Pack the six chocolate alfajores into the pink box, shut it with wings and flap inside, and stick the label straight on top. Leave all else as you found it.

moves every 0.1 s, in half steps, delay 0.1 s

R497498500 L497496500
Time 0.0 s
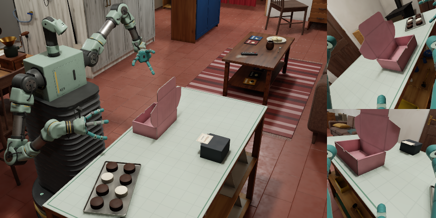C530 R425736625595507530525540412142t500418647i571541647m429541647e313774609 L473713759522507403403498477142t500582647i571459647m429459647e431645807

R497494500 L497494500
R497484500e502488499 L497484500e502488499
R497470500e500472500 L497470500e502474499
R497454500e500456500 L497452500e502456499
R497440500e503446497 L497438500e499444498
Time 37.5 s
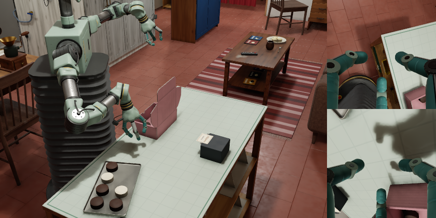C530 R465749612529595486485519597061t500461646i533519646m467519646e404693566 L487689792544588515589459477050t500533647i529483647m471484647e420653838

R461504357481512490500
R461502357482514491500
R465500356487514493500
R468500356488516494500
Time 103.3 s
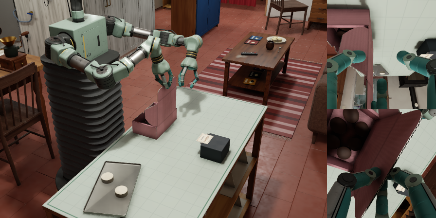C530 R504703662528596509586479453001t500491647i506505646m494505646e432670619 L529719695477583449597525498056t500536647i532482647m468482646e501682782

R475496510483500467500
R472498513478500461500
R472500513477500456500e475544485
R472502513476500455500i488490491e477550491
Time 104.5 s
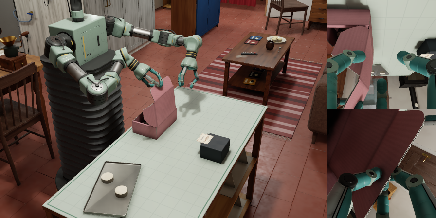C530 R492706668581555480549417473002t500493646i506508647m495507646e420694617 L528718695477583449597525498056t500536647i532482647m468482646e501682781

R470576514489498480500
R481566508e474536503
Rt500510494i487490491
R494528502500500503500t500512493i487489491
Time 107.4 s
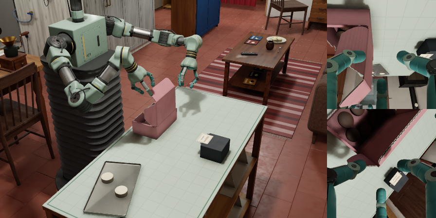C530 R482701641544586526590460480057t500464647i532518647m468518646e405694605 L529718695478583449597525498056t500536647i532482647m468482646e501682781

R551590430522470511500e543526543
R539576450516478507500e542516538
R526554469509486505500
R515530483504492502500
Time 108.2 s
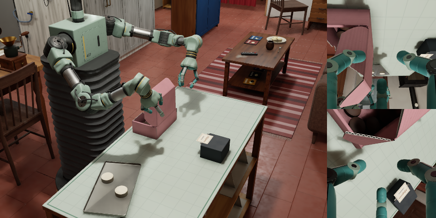C530 R492718627530583547595469493056t500464647i532518647m469518646e411700613 L528718695478583449597525498056t500536647i532482647m468482646e501682782

hold
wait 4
R497510513501494504500 L489508493501506502500
R499522524501488507500 L481520487505514503500
R501534536502480512500 L474534477508520506500
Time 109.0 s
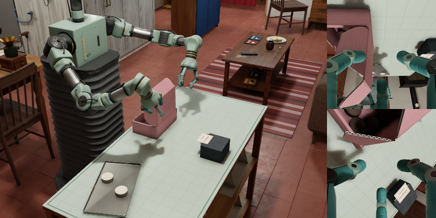C530 R492719628529583547595470494056t500464647i532518647m469518646e412700613 L528719694476583450597526497056t500536647i532482647m468482646e501682781

R502540540503478513500 L469540474510522510500
R499538540504486517500 L465538477513516513500
R493530536504496520500 L466532484515506516500
R487518529503512526500 L468520492520490518500
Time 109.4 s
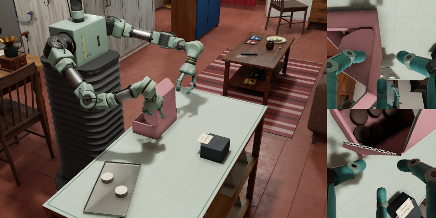C530 R492726634518584551597478503056t500464647i532518647m469518646e415699616 L523726691467584458594531489056t500536647i532482647m468482646e502682774

R479508522503526529500 L470510501522476518500
R474504521500536526500 L467504507521466514500
R471502524497542518500e473518489 L462502510518458506500
R465506533492544506500e457538491 L453504512510456497500
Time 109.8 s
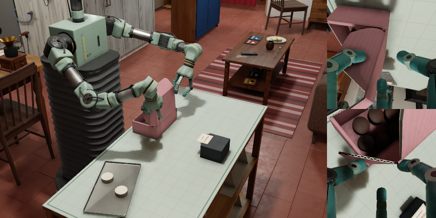C530 R489728637512586550599492490056t500464647i532518647m469518646e416699616 L519728691464586463592540504056t500536647i532482647m468482646e501683772

R460508540487542497500t500500499e445548493 L446508513504458489500i499499500
R454512542487536490500e438556496 L440512515499464483500
R450518543487528484500 L437518518494472479500
R449526539488520482500 L438524519491480479500i500497500
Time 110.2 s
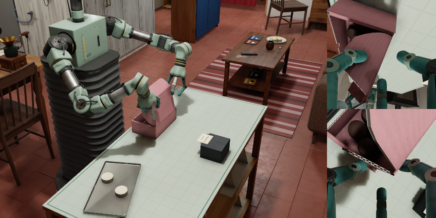C530 R484730643523589540595490469056t500465646i532518647m469518646e407705614 L512730693478589459591534525055t500536647i531484646m468482646e499689780

R450532533486514480500t500498501 L442532524491486479500
R453538528486510480500 L451538525491490479500i500496500m501499500
R456546523488506482500i500499500 L455546524491492479500
R461546519489506483500e441564535 L464546522490492482500
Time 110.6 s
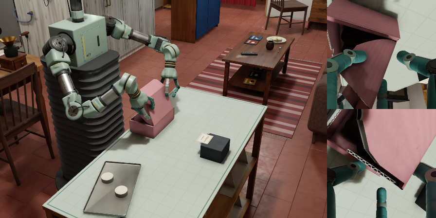C530 R476736648536588531590476463057t500463647i532519647m469518646e394717615 L503736697494588453592523531056t500536647i532482646m468482646e494697792

R469544515490506485500 L468544518492494484500e465544533
R478530511494504489500i499498500 L479530512m502499501e475534520
Li499497501
Ri499497500
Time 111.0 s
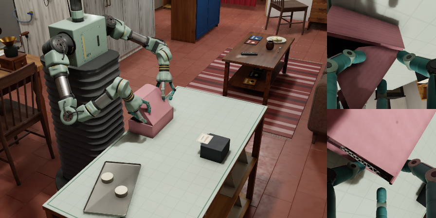C530 R473741649543587526587469462057t500464647i532519647m469518646e388723620 L500741699501587450593518533057t500536647i531482646m467482647e490702796

Lm504500500
Li499498500
Rt500501500i498496499 Lm504500499
R499496498t500496500i502499499m496502500
R499482486t500488500i509503499m490505500 L498500504
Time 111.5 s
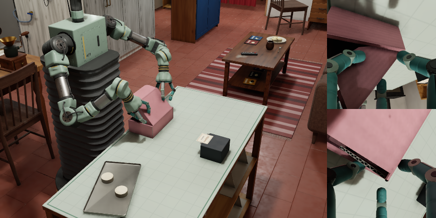C530 R472742649543586526587468462058t500463647i532519647m469518646e387724620 L500742699501586450593518533057t500536647i532481647m468482647e489703797

R500462472t500486499i511504499m491505500 L499500506
R500438462496500501500t500488499i508504500
R500418462493500504500t500498500i503503501 Li499499500m505501499
R495398475488502507500t500503500i500501500e542412440
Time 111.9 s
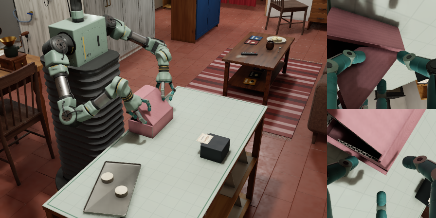C530 R473738646543587526587469462079t500450646i541522646m460523647e387721617 L500742699501586450593518533057t500536647i531481647m467481647e489703797

R491386495485504510500i499501500e554394440 L498498501i499500500m506501499
R489382522480508511500t500502500i499500500e571380448
R491388549480510511500e584374460
R495410576481514508500e595382484 Lm507502499
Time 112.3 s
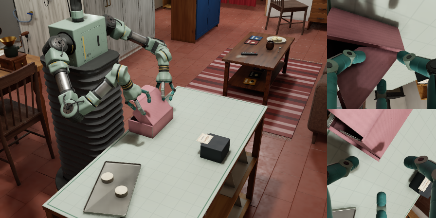C530 R472722644539590519588469463078t500452646i541524646m460523646e395706607 L500742699501587450593518533057t500536647i531481647m467481647e489703797

R498434599482516507500e606390507 Lm507502498
R501456615481520505500e615400530
R503470624481520505500e623402549 Li498500500m507502498
R503478627481520505500e625402568
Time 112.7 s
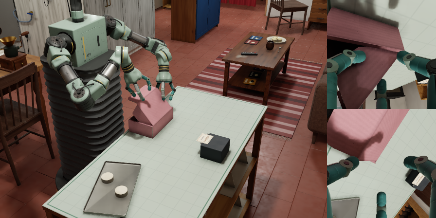C530 R472710659536593504585469458078t500453646i541524646m460523646e415684608 L500742699501587450593518533056t500536647i531482647m468482646e489703797

R502484622483518504500e618408582
R501496602484514503500
R501508577488512502500
R499512547
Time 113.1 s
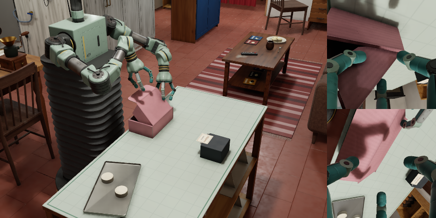C530 R473708677534594492582466454078t500453646i541524646m460523646e432671619 L500742699501586450593518533055t500536647i530482647m469482646e489703797

R498508523 Li501500500
hold
hold
Lm506501500
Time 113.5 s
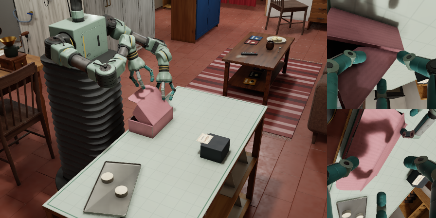C530 R473710681534594489581466452078t500453646i541524646m460523646e434670622 L500742699501586450593518533055t500536647i531482647m469482646e489703797

hold
R497500500 Lt500499500i499500500m503500500
R503514497 Lt500493498i492505498m508504498
R506530495500498500500 L498498501m507504498
R502544496 L509486505
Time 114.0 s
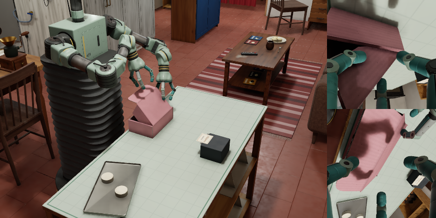C530 R473710681534594490581466453078t500453646i541524646m460523646e434670622 L500742699501586450593518533053t500534646i529483646m469483647e489703798

R496550501e487562503 L522472511t500502501i503498501m502499500
R487548506e488558507 L537460514502504499500
R482542510e489550506 L546454509503508495500
R484530508e492536506 L551460487508520491500m499499501
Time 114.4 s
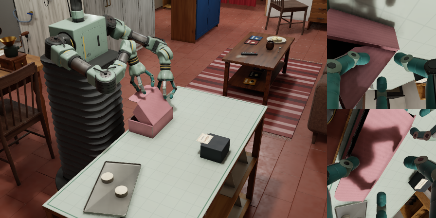C530 R473719681533594490582466453078t500454646i541524646m460523646e432680623 L504738701501587450593518532047t500532646i527484646m473484646e491699798

L552470463513530487500
L546482436516540485500t500501500
Rt500499501 L536490421519544482500
L520500414519544482500
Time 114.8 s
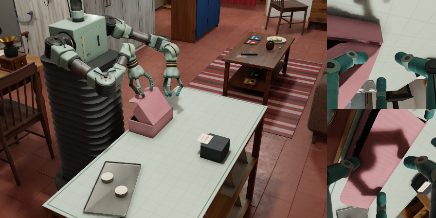C530 R472722682533594490581466453077t500454646i541524646m460523646e432682623 L511735697499589455597512521049t500532646i528484646m472483647e495694791

L505506411519544482500
Rt500499500 L494516410519544482500
L485522409519546482500
L482526409520546481500
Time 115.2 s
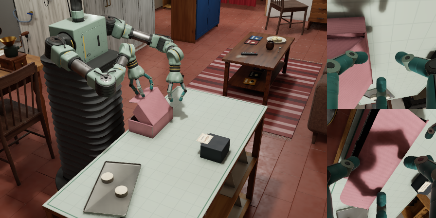C530 R472722682533594490581466453078t500453647i541524646m460523646e432682623 L514736684498593464600502497050t500533646i528484646m472483647e500689773

L479530411519546482500
Rt500499500 L471536417519544482500
L465544428519544482500
L463552448516538485500
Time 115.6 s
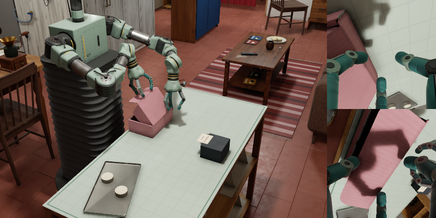C530 R472722682533594490581466453078t500453647i541524646m460523646e432682623 L511741670499597475596494473050t500533646i528484646m472483647e499685754

L465556469513530487500
L473556489
L480550501503510495500
L487534503
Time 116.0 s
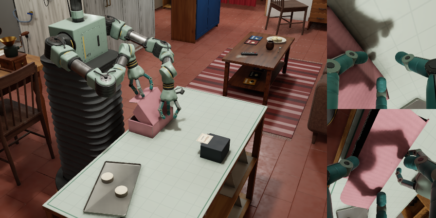C530 R472722682533594490581466453078t500453647i541524646m460523646e432682623 L506751664502598483589490455050t500533646i528484646m472483647e495687744

hold
hold
hold
Li500496500
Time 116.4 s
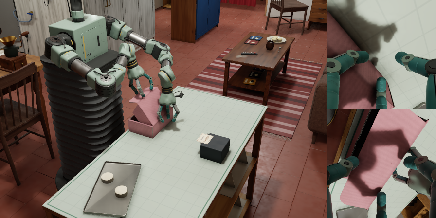C530 R472722682533594490582466453078t500452647i541524646m460523646e432682623 L505754664503598483588489453049t500533646i529486646m472483647e494688743

Li500496501
R498500501 Li500495501
R494512502499500498500t500501500 L491498505
R493528504496502495500 L485498507i500494500
R490542503496502493500
R493550504495502491500e480564511 Li500493500
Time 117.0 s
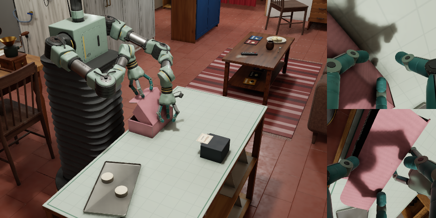C530 R471724682534593489581465453077t500453647i541524646m460521646e431684624 L504754664503598483587489453049t500533646i529487646m472483647e494689744

R502554499496502488500m499505502
R516556492494500487500m498506503 Li501490501
R530554483496500485500t500503500i498499500m503507503 Li502489501
R538552480496500485500t500510499i493496499m509504502 Li501485502
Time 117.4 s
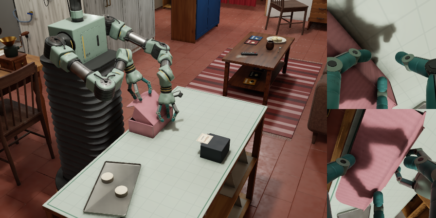C530 R470730683538591485579460453081t500445647i541524646m460514644e430689625 L504754664504598482587488452047t500533646i528491646m472486647e494689744

R527554486500500487500t500516499i487493498m514496499 Li501484501m499496500
R507548496t500516498i486492497m512491497 Lm499498500
R493546504503500497500t500510499i494497499m508492498 Li501487501m499500500
R486542509505500506500i500500501m503494500e471548508
